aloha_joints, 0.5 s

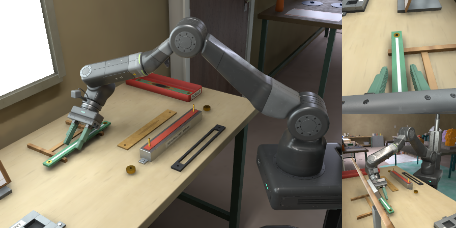R joints 13 64 42 53 66 88, 807 -45 29, 39 66 -64, 86 -52 0, 44. Torso joints 410. Base. Camera 458 975 705, 2 -87 -49, -100 0 -3
[0.226, 1.121, 0.732, 0.927, 1.151, 1.545, 0.40, 0.410, 0.000, 0.000, 0.000]

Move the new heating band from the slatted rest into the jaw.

[0.225, 1.121, 0.737, 0.927, 1.144, 1.538, 0.04, 0.410, 0.000, 0.000, 0.000]
